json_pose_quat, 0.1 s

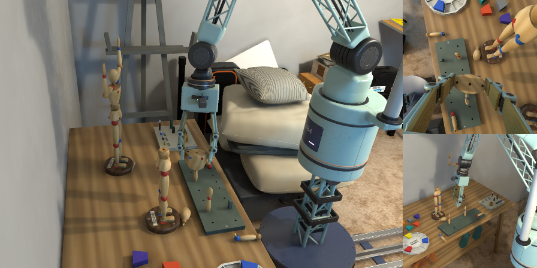R 681 134 199, 5 17 -98, 94 -34 -1, 81. Camera 1000 1130 889, -27 -82 -50, -96 28 7
{"arm": {"position": [0.681, 0.134, 0.199], "rotation": [0.055, -0.814, -0.574, -0.068], "gripper": 0.081}}

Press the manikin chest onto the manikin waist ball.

{"arm": {"position": [0.700, 0.147, 0.239], "rotation": [0.058, -0.854, -0.511, -0.077], "gripper": 0.071}}
